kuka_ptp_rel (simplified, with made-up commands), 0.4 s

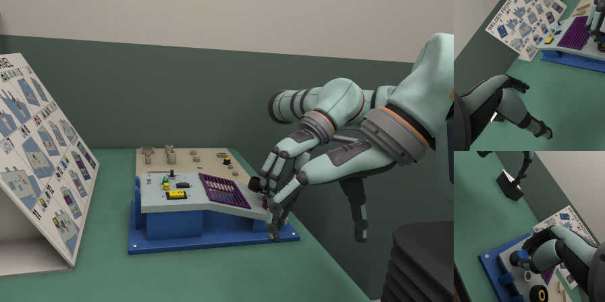R joints 84 57 -52 140 75 -107 101, 490 -67 67, 26 3 -97, 87 44 25, 16, tips 13 25 104, 21 53 105, 6 53 106. L joints 120 76 -83 132 98 -87 105, 503 133 104, 0 0 -100, -99 15 0, 81, tips 13 10 103, 17 -88 105, 3 -88 105. Torso joints 103. Base. Camera 661 447 294, -15 -94 -29, -99 13 7

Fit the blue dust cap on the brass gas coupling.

R: PTP_REL {A1 -1.39, A2 -0.45, A3 -0.57, A4 -0.51, A5 -2.24, A6 0.92, A7 -0.89}
R: GRIP(1.1)
L: PTP_REL {A1 -0.04, A2 -0.03, A3 -0.01, A4 -0.08, A5 -0.02, A6 0.04, A7 -0.07}
